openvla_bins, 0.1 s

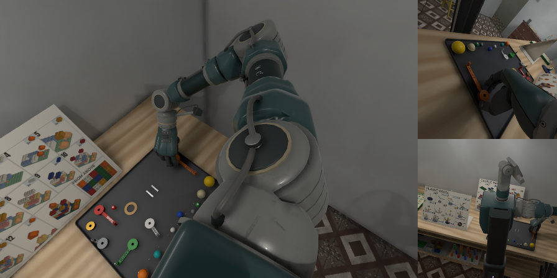R -126 68 747, 1 53 85, -9 85 -53, 25, tips 15 25 125, 24 66 126, 7 65 126, -10 41 66, -22 39 60. Base. Head -62 58. Camera 694, 0 -53 -85

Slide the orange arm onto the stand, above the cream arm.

128 128 128 128 128 128 21 128 132 127 128 127 128 128 127 128 128 128 127 128 128 127 128 128 128 128 128
